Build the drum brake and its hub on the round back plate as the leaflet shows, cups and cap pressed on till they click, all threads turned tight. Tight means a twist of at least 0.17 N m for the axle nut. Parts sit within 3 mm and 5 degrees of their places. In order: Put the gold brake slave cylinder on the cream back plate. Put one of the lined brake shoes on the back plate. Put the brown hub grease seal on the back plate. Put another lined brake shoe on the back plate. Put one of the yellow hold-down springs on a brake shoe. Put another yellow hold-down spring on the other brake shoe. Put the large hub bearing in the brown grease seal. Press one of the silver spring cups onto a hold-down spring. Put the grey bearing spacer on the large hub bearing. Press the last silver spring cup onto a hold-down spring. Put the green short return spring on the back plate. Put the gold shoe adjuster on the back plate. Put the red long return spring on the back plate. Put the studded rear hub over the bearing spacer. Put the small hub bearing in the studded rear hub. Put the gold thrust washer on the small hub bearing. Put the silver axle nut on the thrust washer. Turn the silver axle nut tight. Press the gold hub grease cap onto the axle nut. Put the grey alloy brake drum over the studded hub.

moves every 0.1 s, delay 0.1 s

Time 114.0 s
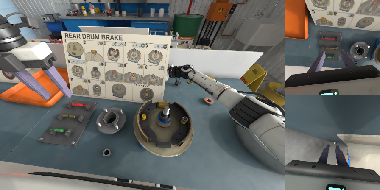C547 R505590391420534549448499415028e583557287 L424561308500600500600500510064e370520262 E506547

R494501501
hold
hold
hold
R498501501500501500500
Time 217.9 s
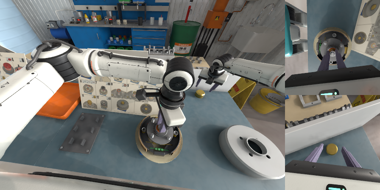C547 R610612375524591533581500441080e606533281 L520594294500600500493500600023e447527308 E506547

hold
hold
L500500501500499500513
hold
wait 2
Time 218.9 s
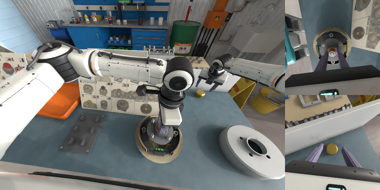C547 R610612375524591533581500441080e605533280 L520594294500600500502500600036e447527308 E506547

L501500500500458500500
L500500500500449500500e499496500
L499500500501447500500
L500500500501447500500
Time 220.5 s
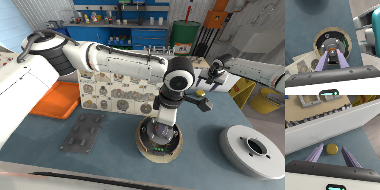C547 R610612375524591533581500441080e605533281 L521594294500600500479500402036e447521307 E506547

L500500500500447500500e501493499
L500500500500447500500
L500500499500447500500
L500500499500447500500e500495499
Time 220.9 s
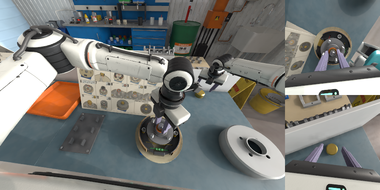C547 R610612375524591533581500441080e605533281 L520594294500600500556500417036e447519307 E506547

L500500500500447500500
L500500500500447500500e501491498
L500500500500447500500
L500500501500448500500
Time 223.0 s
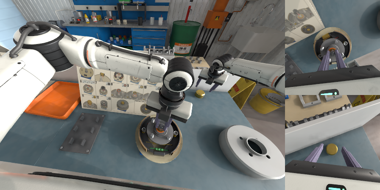C547 R610612375524591533581500442080e605533280 L521595294500600500586500449023e447518307 E506547

L499500500501553500500
L499500500501553501500e502502500
L499500500501553501500
L499500501501553501500
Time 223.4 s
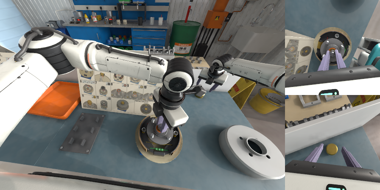C547 R610612375524591533581500442080e605533280 L521594293501600500523500403023e447520307 E506547

L499500501501553500500
L499500501501553500500e501502500
L499500501501553500500
L499500501501553500500
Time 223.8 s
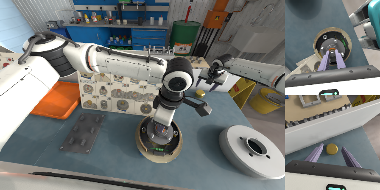C547 R610612375524591533581500442080e605533281 L521595293501600500445500416023e446523307 E506547

L499500501501553500500
L499500502501553500500e500501500
L500500502501553500500
L500500502501553500500
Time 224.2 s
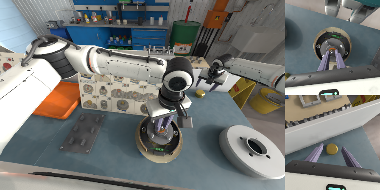C547 R610612375524591533581500441080e605533281 L521594293500600499402500482023e446524308 E506547

L500500502501553499500
L500500502501552499500e499499500
L500500502501552499500
L500500502501553499500
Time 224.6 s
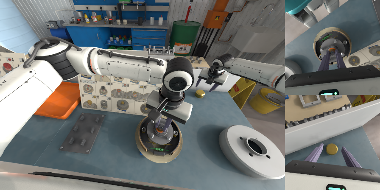C547 R610612375524591533581500441080e605533281 L520595293500600499418500558023e446526308 E506547

L501500501501553499500
L501500501501553499500
L501500501500550499500e499500500
L501500501500531499500
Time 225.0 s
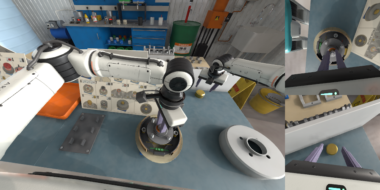C547 R610612375524591533581500441080e606533281 L520595293500600500485500599023e447527308 E506547

hold
L501500501500501499500
hold
L501500501500500499513
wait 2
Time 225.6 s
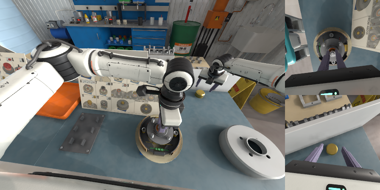C547 R610612375524591533581500442080e606533281 L520595294500600500503500600023e447527308 E506547

hold
hold
hold
L500500499500496500500
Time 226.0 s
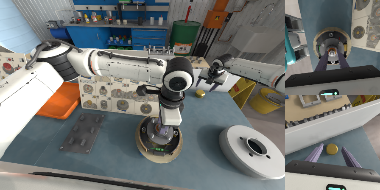C547 R610612375524591533581500442080e605533280 L521595294500600500503500600036e446527308 E506547

L500500499500477500500
L500500500500458500500
L500500500500449500500
L500500500500447500500e499496500
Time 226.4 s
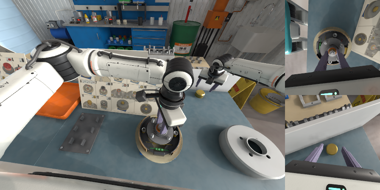C547 R610612375524591533581500441080e605533281 L521595294500600500470500595036e446527308 E506547

L500500500501447500500
L499500500501447501500
L500500500500447500500e502495499
L500500500500447500500
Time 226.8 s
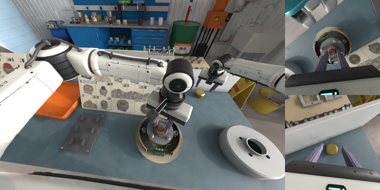C547 R610612375524591533581500441080e605533281 L520595294500600501410499544036e447526308 E506547

L500499500500447500500
L500500500500447500500
L500500500500447500500e500496500
L500500500500447500500
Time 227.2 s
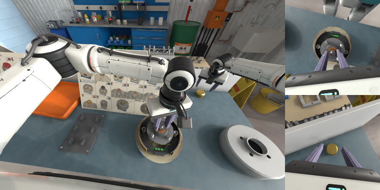C547 R610612375524591533581500442080e606532280 L520594294499600500406499466036e447524307 E506547

L500500500500448501500
L500501500500448501500e501494499
L500500500501447500500
L500499500501447500500
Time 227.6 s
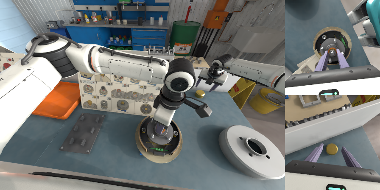C547 R610612375524591533581500442080e605533281 L520595294498600500459499409036e448522307 E506547

L499500500500447500500
L500500500500447500500e500494499
L500500500500447500500
L500500500500447500500
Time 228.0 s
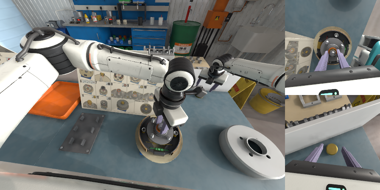C547 R610612375524591533581500441080e606533280 L520595294499600499538500407036e447520307 E506547

L500500500500447500500e500493499
L500500500500447500500
L501500499500447500500
L500500500500447500500e501492498
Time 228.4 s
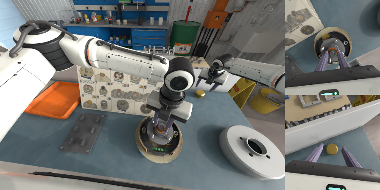C547 R610612375524591533581500441080e605533281 L520595294499600499593500463036e447517306 E506547

L500500500500448500500
L500500500500451500500
L500500500500469500500
hold
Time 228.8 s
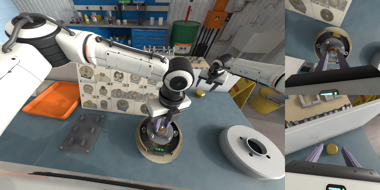C547 R610612375524591533581500442080e605533281 L520595294500600499592501540036e447514306 E506547

hold
L500500500500500500464
hold
hold
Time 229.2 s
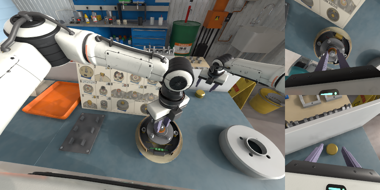C547 R610612375524591533581500442080e605533281 L521595294500600499588501548036e447514306 E506547

hold
hold
hold
L500500500500523500500
L500500500500545499500e499505501
